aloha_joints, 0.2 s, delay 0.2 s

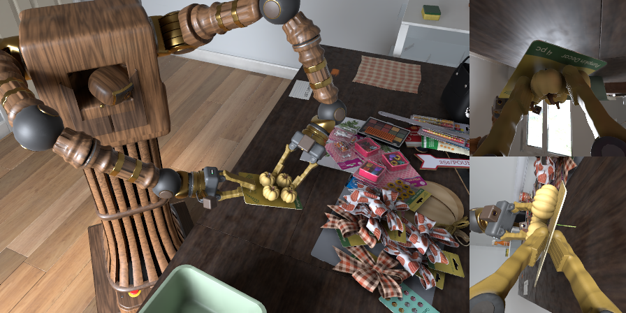R joints 91 -15 48 74 -64 28 -99, 444 289 84, 21 95 -22, -4 -21 -98, 0. L joints 127 35 -22 91 54 -63 -135, 445 390 79, 27 -71 -65, 84 50 -21, 39. Torso joints 327. Camera 1084 17 787, -71 26 -65, 35 94 -1
[2.215, 0.607, -0.393, 1.593, 0.936, -1.101, -2.360, 0.39, 1.597, -0.254, 0.830, 1.298, -1.117, 0.494, -1.732, 0.00, 0.327]

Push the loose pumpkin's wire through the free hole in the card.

[2.184, 0.629, -0.372, 1.566, 0.932, -1.131, -2.351, 0.34, 1.595, -0.254, 0.830, 1.296, -1.121, 0.496, -1.730, 0.00, 0.327]
